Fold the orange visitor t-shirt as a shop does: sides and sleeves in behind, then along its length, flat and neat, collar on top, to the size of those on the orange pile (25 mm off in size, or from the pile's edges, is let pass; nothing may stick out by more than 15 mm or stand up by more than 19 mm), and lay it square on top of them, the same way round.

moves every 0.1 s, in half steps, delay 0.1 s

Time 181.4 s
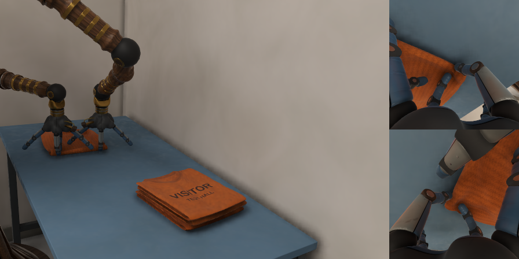C517 R395667694495599509478490597029t500481679i646500657m500529678r354500658e437541609 L353666667497600509522509403018t500514679i646500657m500476679r354500657e257579692

R499506497t500506500 Lt500494499
Rt500506500 Lt500494499
R497504497t500507499 L496504499t500494499
Rt500507499 Lt500494500
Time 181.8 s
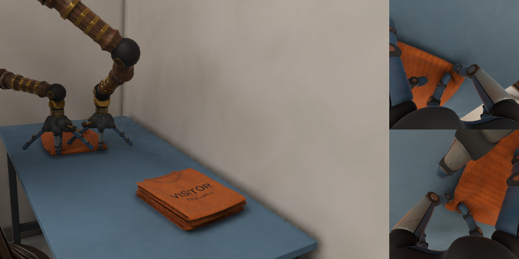C517 R395667694495599509478490597023t500488680i646500657m500530678r354500658e437541609 L353666667498600509522509403013t500508679i646500657m500476679r354500657e257579692

R499504497t500507499 L498502499t500493500
Rt500506499 Lt500490495i498500502m500512495r502500502
Rt500507500 Lt500481485i494500505m500528484r506500505
Rt500510496i498500502m500490496r502500501 Lt500473477i492500506m500540472r508500506
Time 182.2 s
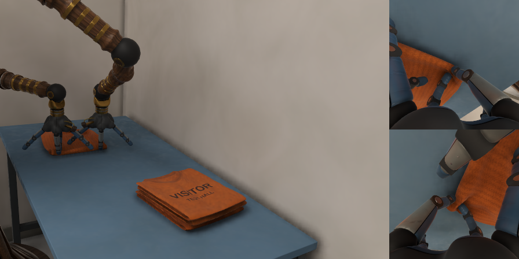C517 R395667694495599509478490597016t500495680i646500657m500530678r354500658e437541609 L353666667498600509522509403001t500501678i644500659m500480677r356500659e257579692

Rt500519486i494500505m500473486r506500505 Li492500506m500537473r508500506
Rt500527477i492500506m500461475r508500506 Li492500506m500536474r508500506
Ri492500506m499465477r508500506 L496502499i492500505r508500505
Ri492500506r508500506 L496504499i492500505r508500505
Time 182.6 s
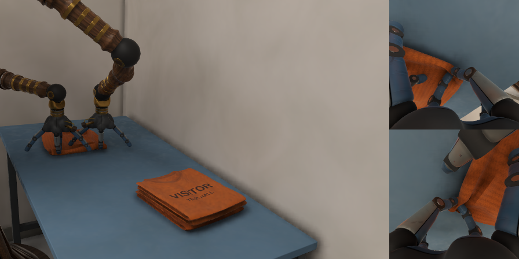C517 R395667694495600509478491597002t500501676i638500663m501522674r362500664e437541609 L353666667498600509522509403000t500501677i633500667m500482676r366500667e256579692

R498502499t500523482i492500505m499467479r508500505 Li492500505r508500505
R498504499i492500505r508500505 Li492500504r507500504
Ri492500505r508500505 Li492500504r507500504
Ri492500505r508500504 Li493500504r507500504
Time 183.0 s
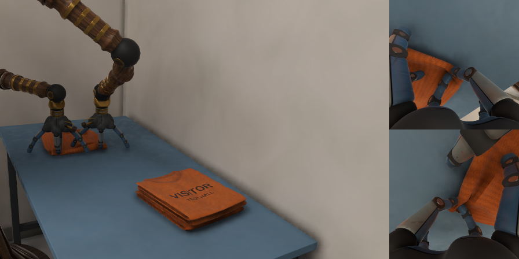C517 R395667694495600509478491597002t500501676i629500670m501522674r372500670e437541609 L353667667498600509522509403000t500501677i623500673m500482676r376500672e257579692

Ri492500504r508500504 L498504499r506500503
R498504499i492500504r507500504 Li496500503r506500503
Ri493500504 Li496500502r505500503
Rr504500503
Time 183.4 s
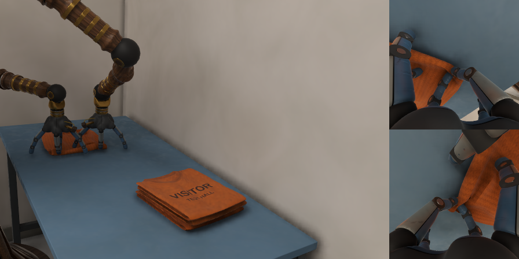C517 R395667694495600509478491597002t500501676i621500674m501522674r380500674e437541609 L353667667498600509522509403000t500501677i618500676m500482676r382500675e257579692

Ri495500503r504500502
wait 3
L496502499
hold
hold
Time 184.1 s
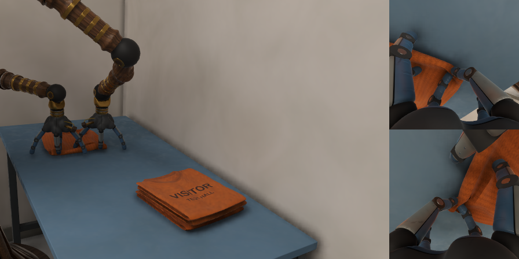C517 R395667694495600509478491597002t500501676i618500676m501522674r384500677e437541609 L353667667498600509522509403000t500501677i616500677m500482676r384500677e257579692

hold
L498502499
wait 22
R498498499 L496496500
R498492499497500497500 L496488500
R498486499 L497484501498500499500
R496480500 L497482501496500499500
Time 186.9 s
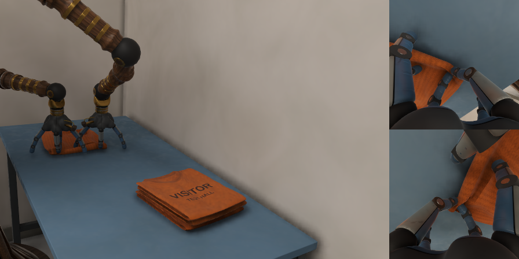C517 R395666694496600507477492597001t500500676i617500677m501521674r384500677e437540610 L353665667498600509522509403000t500501677i616500677m500482676r384500677e256579692

R496476500497502497500 L496480500
R497474501 L496476499498500499500
R497474501496500499500 L496476500498500499500
R497474501 L495476502498500499500
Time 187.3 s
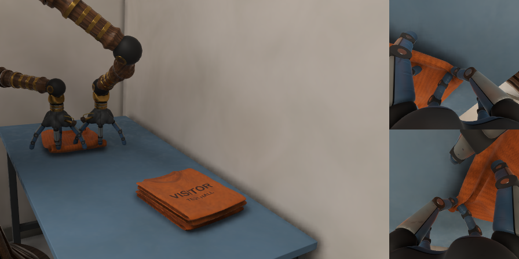C517 R395661694497600506478494597001t500500676i616500677m501521674r384500677e439539610 L353660667499600506522507403000t500501677i616500677m500482676r384500677e255579693

R497474503499500497500 L497476501498500499500
R497474501497500497500 L497476501496500499500e500494511
R496476500 L496478500
R496478500498500499500 L495480502
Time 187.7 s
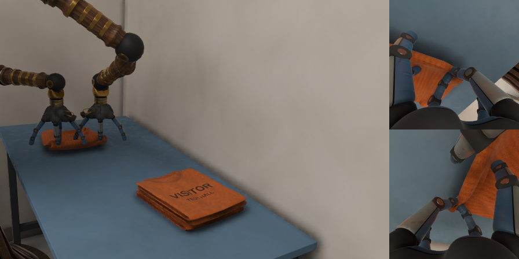C517 R395656694498600504478496597001t500500676i616500677m501521674r384500677e440536611 L352655668499600504522504403000t500501677i616500677m500482676r384500677e253578695

R497482501 L497482501497500501500
R497484501498500499500 L498486499
hold
L496498499
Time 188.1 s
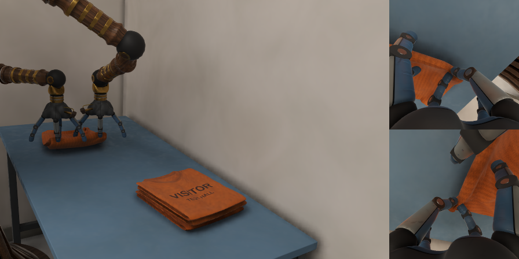C517 R394652695499600503478497597001t500500676i616500677m501521674r384500677e441534612 L352652668499600503522503402000t500501677i616500677m500482676r384500677e253577696

hold
R498498499
R498494499 L498496499
R498480499499502497500 L498480499
R498464499e512480509 L498464499499500497500
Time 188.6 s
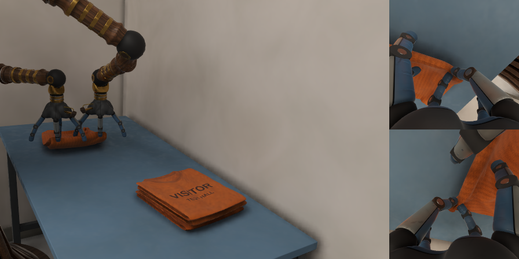C517 R394651694499600503478497598001t500500676i616500677m501521674r384500677e441534612 L352651668499600503522503402000t500501677i616500677m500482676r384500677e253577696

R498458499498500499500 L497458501497500497500
R500456500 L497458501e504494512
R501454498496500499500 L498456499497500501500
R501454498 L499456497
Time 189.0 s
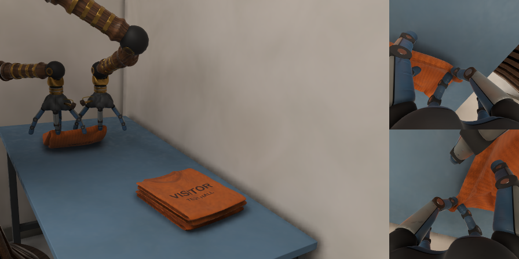C517 R395642694500600502479498598001t500500676i616500677m501521674r384500677e444529612 L352642668500600502522502402000t500501677i616500677m500482676r384500677e252577698

R499456497 L499456497498502499500
R499454497498502499500t500524481 L499456497
R501452498 L499454497
R501454498 L499454497e515494510
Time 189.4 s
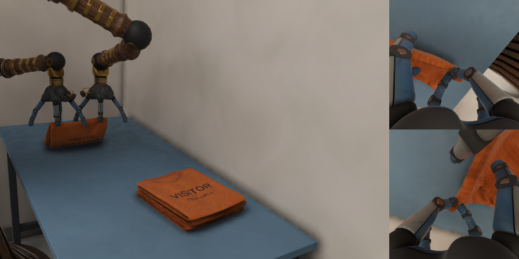C517 R395632694500600500479500598001t500500676i616500677m501521674r384500677e447524612 L353632668501600500521500402000t500501677i616500677m500482676r384500677e254576698

R501452498 L499454497
R501450496e514468503 L501452498
R502450494 L501452498e524484526
R502448494 L501450496500502500500e530470546
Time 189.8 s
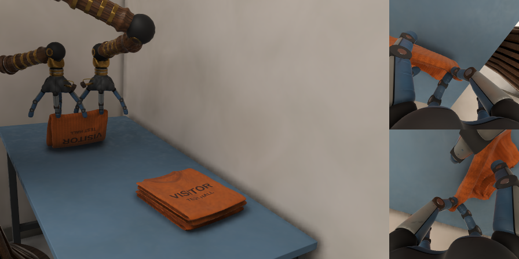C517 R396621693501600500479500598001t500500676i616500677m501521674r384500677e450518611 L353621667501600500521500402000t500501677i616500677m500482676r384500677e257576700

R504446495 L502448494e535466550
R504446495498502499500 L502446494e535466548
R503448493 L503448493e538464547
R505448491 L503448493e539460545
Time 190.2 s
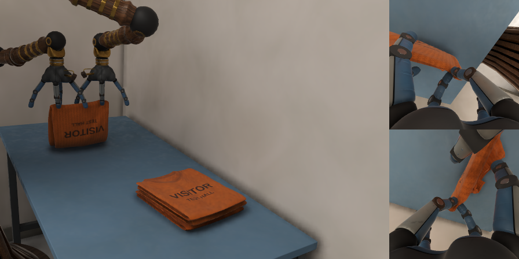C517 R397609692501600500480500598001t500500676i616500677m501521674r384500677e452512610 L355609666501600501520501402000t500501677i616500677m500482676r384500677e264569710

R504448491 L505448493e539456545
R505448491500502500500 L505450493497502501500e539454543
R505452491 L505454493e537454542
R505454491 L503454493500502500500e538452540
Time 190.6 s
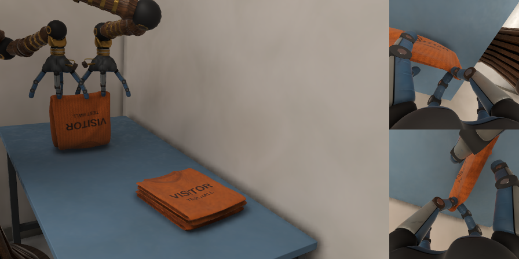C517 R399598690501600500481500598001t500500676i616500677m501521674r384500677e455505607 L356598665500600500519500402000t500501677i616500677m500482676r384500677e272559719

R506456489 L503456493500502500500e537450538
R506458489500502500500 L505458491e536448535
R506458489 L505458491498502499500e537444533
R507458488500502500500 L505458491e537442533
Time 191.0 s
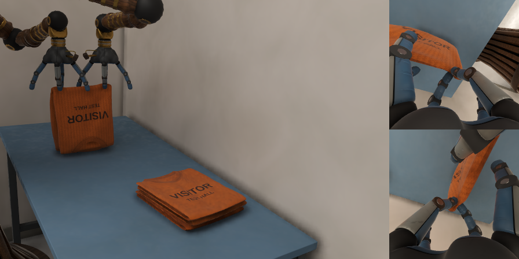C517 R401589688501600500482500598001t500500676i616500677m501521674r384500677e457499603 L358589663501600501519500402000t500501677i616500677m500482676r384500677e281548727

R509460488498504499500 L505460491499502502500e538442529
R509462486 L506462489499504502500e537440527
R509462486500502500500 L508462490498504499500e533438525
R510464485500504500500 L508464490e531436525
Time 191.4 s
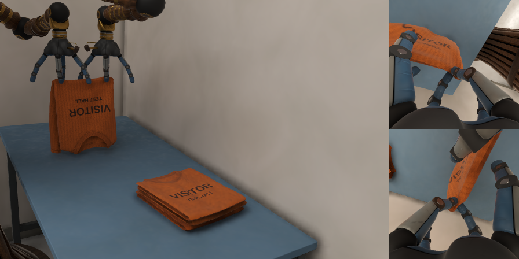C517 R404579685501600500484500599001t500500676i616500677m501521674r384500677e458493598 L360579661501600500516500401000t500501677i616500677m500482676r384500677e292531735

R510464485 L506464489500502500500e533436521
R508468486500502500500 L506468489500504500500e530440518
R504480491500502500500 L502480494e515464510
Le502488505
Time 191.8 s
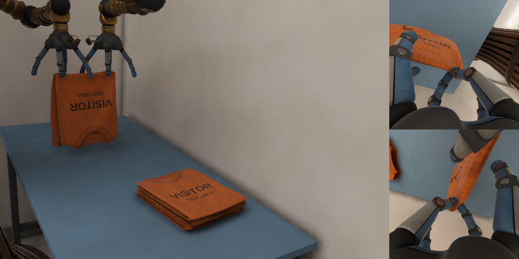C517 R407573683501600500486500599001t500500676i616500677m501521674r384500677e459489595 L362573659501600501514501401000t500501677i616500677m500482676r384500677e297521738

L496498500
hold
hold
hold
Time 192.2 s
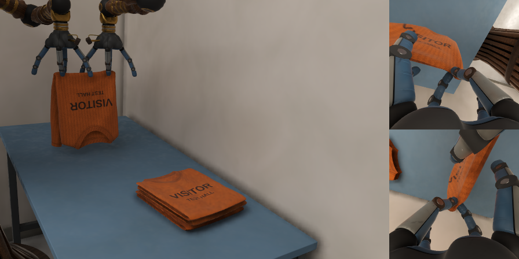C517 R406573683501600500486500599001t500500676i616500677m501521674r384500677e459489594 L362573660501600500514500401000t500501677i616500677m500482676r384500677e298519739

hold
hold
hold
hold
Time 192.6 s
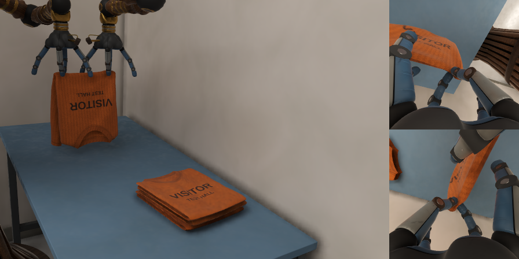C517 R407573682501600500486500599001t500500676i616500677m501521674r384500677e459489594 L362573659501600500514500401000t500501677i616500677m500482676r384500677e298519739

hold
hold
hold
hold
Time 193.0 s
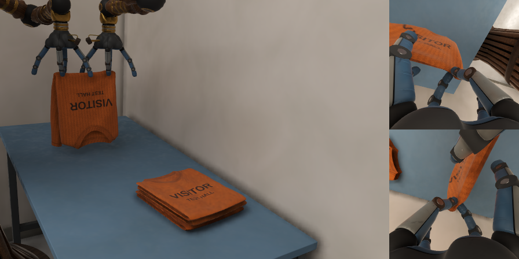C517 R407573683501600500486500599001t500500676i616500677m501521674r384500677e459489594 L362573659501600500514500401000t500501677i616500677m500482676r384500677e298519739

hold
hold
hold
hold
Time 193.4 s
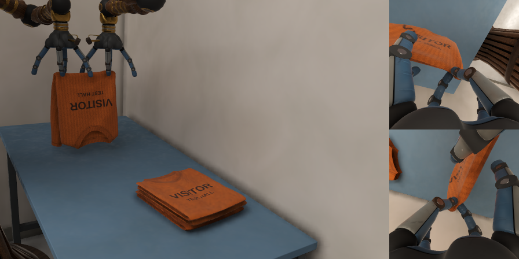C517 R407573683501600500486500599001t500500676i616500677m501521674r384500677e459489594 L362573659501600500514500401000t500501677i616500677m500482676r384500677e298519739

hold
hold
R504496489500508500500 L497498501500508500500
R510496480500516500500 L499498504500516500500
R512498475500518500500 L500498504500518500500
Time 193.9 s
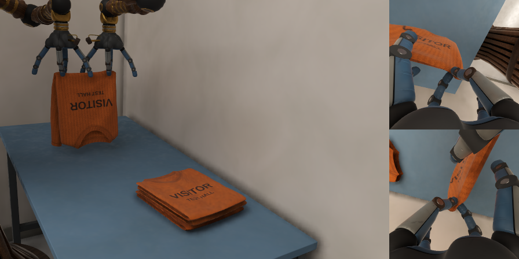C517 R408573681500600500492500600001t500500676i616500677m501521674r384500677e459489591 L362573660500600500508500400000t500501677i616500677m500482676r384500677e298519739

R514498473500518500500 L500500504500518500500
R514498473500520500500 L502500507500520500500
R514498473500522500500 L503498508500520500500
R515498472500522500500 L505498508500522500500
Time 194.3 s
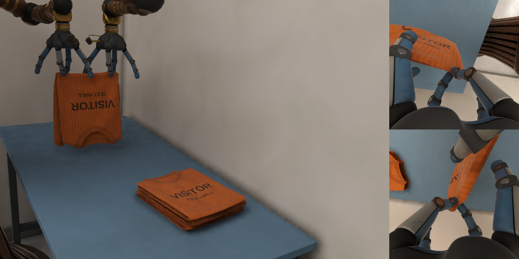C517 R411573675500600500506500600001t500500676i616500677m502521674r384500677e459490585 L364573661500600500494500400000t500501677i616500677m500482676r384500677e297517740

R516498470500522500500 L508498507500522500500e504482506
R515498467498522499500 L508498507500522500500e504480506
R515498467498524499500 L511498506500524500500
R515498465500524500500 L512498509500524500500
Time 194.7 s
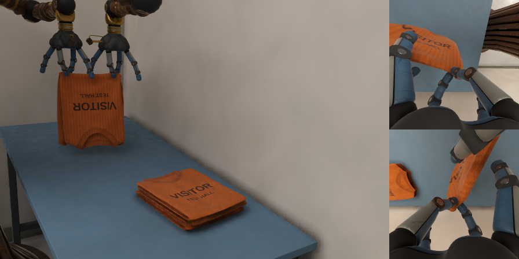C517 R416573669500600500523500597001t500500676i616500677m502521674r384500677e458491576 L366573663500600500477500403000t500501677i616500677m499482676r384500677e298514741

R516496463500524500500 L514498509500526500500
R517496461500528500500 L516498508500528500500
R517498461500530500500 L521498508500528500500
R518498458498530499500e486498452 L524498509501528498500e515478499
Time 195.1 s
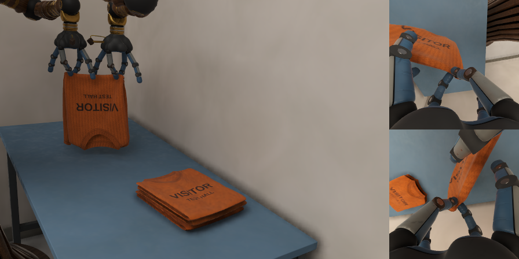C517 R420573661500600500543500590001t500500676i616500677m502521674r384500677e455492564 L370573665500600500457500410000t500501677i616500677m499482676r384500677e300511741

R519498456498530499500e485498449 L529498509501530498500
R516498457500530500500e481502448 L531498510498532499500
R516498457500532500500e479504447 L534498511500532500500
R517498455499532497500e479502447 L538498508500532500500
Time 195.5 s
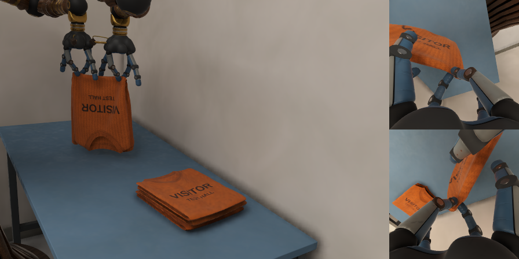C517 R425573650500600500566500575001t500501676i616500677m503521674r384500677e450492549 L379573668500600500434500425000t500501677i616500677m498482676r384500677e304506740

R514498456499532497500e479502449 L538498506500532500500
R512496457500532500500e475504452 L540498509501532498500
R509496459500532500500e475506454 L540498507501532498500
R509498460500532500500e475504458 L541498505501532498500
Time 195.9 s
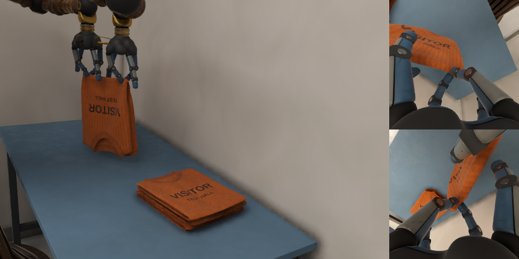C517 R429573640500600500582500557001t500501676i616500677m503521674r384500677e444493538 L389573670499600500417499444000t500501677i616500677m498482676r384500677e310502738

R508498462500532500500 L544498504499532497500
R507498464498532499500 L545498504501530498500
R505498465498532499500 L545498504501530498500
R504498467500532500500 L546498503501532498500
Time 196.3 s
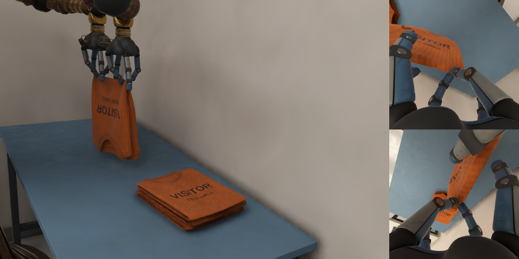C517 R431573633500600500593500537001t500501676i616500677m504521674r384500677e440494531 L398573670499600500407499463000t500501677i616500677m497482676r384500677e314500734

R503500469500532500500 L549500501501532498500
R503500469500532500500 L552500498501532498500
R502498471500532500500e478502473 L552500498501532498500e539486464
R502498473500532500500e487480478 L551498496501532498500e540484462
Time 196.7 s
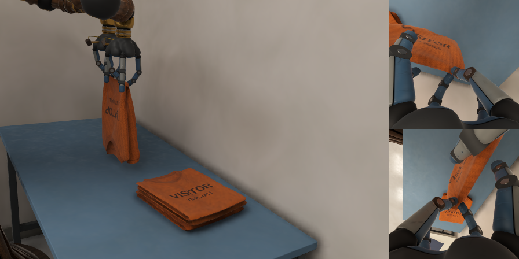C517 R433573626500600500599500512000t500501676i616500677m504521674r384500677e433496523 L410574671499600499401499488000t500501677i616500677m497483676r384500677e321498728

R501500475498532499500e499444485 L551498496501532498500e538488461
R500500478498532499500e507424492 L552500494501530498500e538492457
R499498480500530500500e504426495 L550500493501528498500e537494454
R498500482500528500500e501438496 L548500492501528498500e538494450
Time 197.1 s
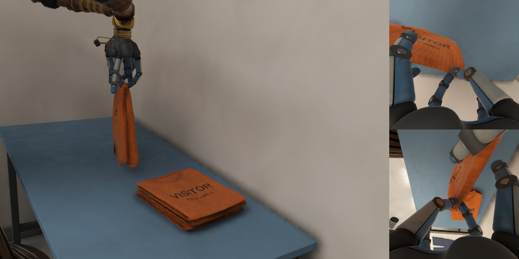C517 R434574621500600499599500487000t500501676i616500677m505521674r384500677e432485520 L423574670499600499401499513000t500501677i616500677m497483676r384500677e330495720

R497498484501526498500e499448497 L544498491501528498500e533492453
R497498486503526499500e498456499 L541498488501526498500
R496500488502524501500e498468499 L538500489501524496500
R495500490500522500500e501476503 L536500490501522496500
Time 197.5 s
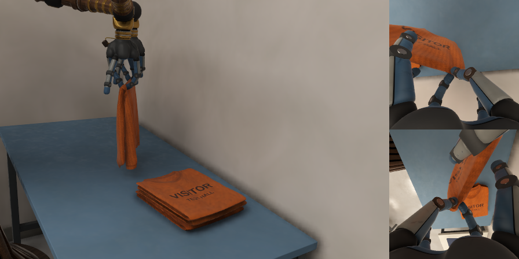C517 R434574618500600500594500467000t500501676i616500677m505520674r384500677e432473519 L434574668499600499406499534000t500501677i616500677m496483676r384500677e337494710

R497498492500522500500e501480503 L534500489501520498500
R497498492500520500500e499484497 L532498489501520498500
R497500492500520500500e500486500 L530498488501520498500
R494500493500520500500e501488503 L527500487501518498500
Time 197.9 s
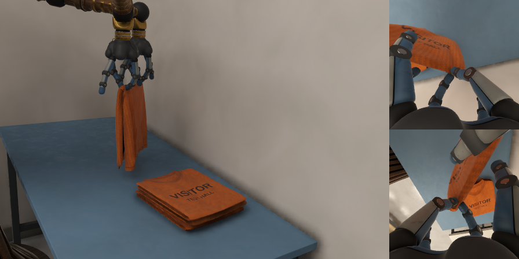C517 R434575616500600500587500452000t500501676i616500677m505520674r384500677e432468519 L442575666499600499413499549000t500501677i616500677m496483676r384500677e343493700

R496500494500518500500e500492500 L527500487501518498500
R495498496500516500500e500496500 L524500488501518498500
R495500496500516500500e501494498 L521498489501516496500
R495500496500516500500 L521500489501514496500
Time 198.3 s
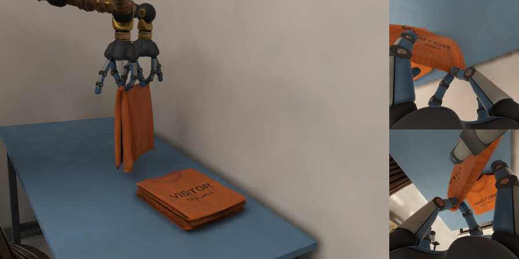C517 R434575615500600500580500440000t500501676i616500677m506520674r384500677e432466519 L449576663499600499420500561000t500501677i616500677m496483675r384500677e347492689

R494500498500514500500e501498498 L517500489501514498500
R496498499500508500500 L507500492
R496498499 L499496497503502499500
hold
